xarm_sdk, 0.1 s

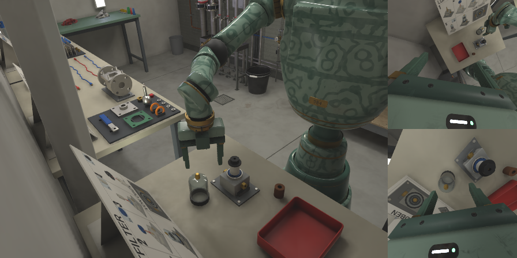R 572 -110 139, -1 -1 -100, -76 65 0, 76. L 535 234 582, 32 -20 -93, -72 -69 -10, 110. Base. Camera 942 282 612, -55 -62 -56, -71 70 -8
right.set_servo_cartesian([571.5, -110.3, 139.1, 179.9, -0.8, -130.4])
right.set_gripper_position(589)
left.set_servo_cartesian([534.7, 234.3, 581.6, -173.6, -21.4, -48.6])
left.set_gripper_position(850)
base.move(0.0, 0.0, 0.0)

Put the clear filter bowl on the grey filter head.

right.set_servo_cartesian([587.1, -117.8, 129.3, 180.5, -0.5, -130.7])
left.set_servo_cartesian([534.2, 234.3, 581.8, -173.6, -21.4, -48.6])
